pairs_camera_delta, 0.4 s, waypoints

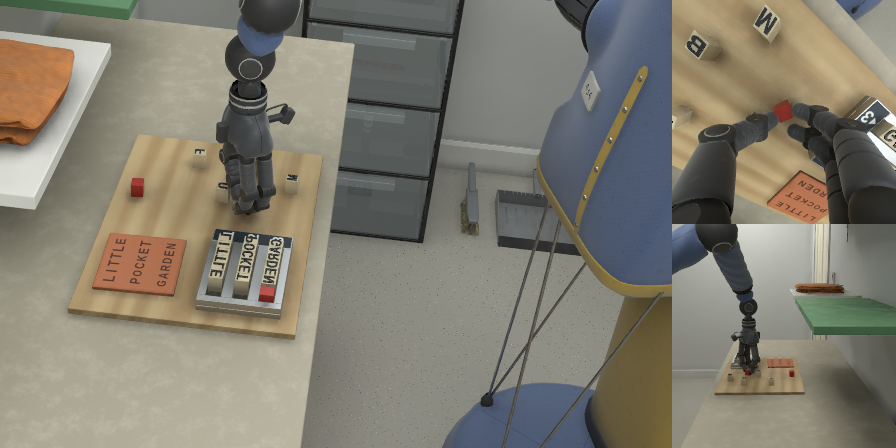R -155 -46 1855, -10 79 61, 48 57 -66, 14, tips 0 -19 176, 15 19 178, -15 16 176. Base. Camera 1148, 9 -79 -61

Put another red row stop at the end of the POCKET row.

position x=+5 y=-26 z=-39 rotation rx=-0.5 ry=-0.1 rz=+0.0 grip=-13 thumb thumb_x=+0 thumb_y=+7 thumb_z=-2 index index_x=+0 index_y=-8 index_z=-3 middle middle_x=+0 middle_y=-3 middle_z=+0 | base forward=+0 left=+0 turn_left=+0.0
